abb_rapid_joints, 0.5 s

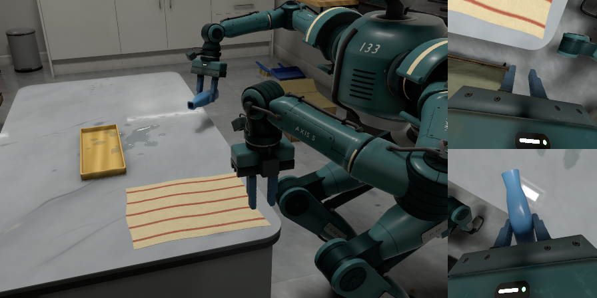R joints 57 96 -62 108 100 -72 -33, 377 -460 95, 19 18 -97, 68 -73 0, 40. L joints 76 51 -70 113 85 -102 -30, 419 211 114, 0 0 -100, -100 0 0, 28. Torso joints 72. Base. Camera 671 898 589, -23 -87 -44, -96 26 -2
T_ROB_R: MoveAbsJ [57.0,96.4,-61.8,107.6,99.9,-71.6,-32.9], vmax, fine, tool0;
T_ROB_R: g_MoveTo 40.0;
T_ROB_L: MoveAbsJ [75.9,50.7,-69.9,113.0,85.5,-101.8,-29.9], vmax, fine, tool0;
T_ROB_L: g_MoveTo 27.9;
Set_torso [71.8];
Set_base [0.0,0.0,0.0];

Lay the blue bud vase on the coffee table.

T_ROB_R: MoveAbsJ [57.0,96.4,-61.8,107.6,99.9,-71.6,-33.0], vmax, fine, tool0;
T_ROB_R: g_MoveTo 30.4;
Set_base [10.9,16.9,-1.4];
